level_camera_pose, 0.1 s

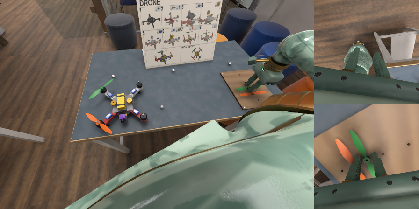R 463 412 340, 0 100 0, 6 0 100, 27. L -490 312 -10, 0 100 0, 23 0 97, 33. Base. Head -29 60. Camera 434, 0 87 50, 100 0 0
R616603335500600500506500600027 L378578247500600500523500597033 B500500500 E500500

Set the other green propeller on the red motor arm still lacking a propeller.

R616603335500600500506500600007 L378578248 E501500
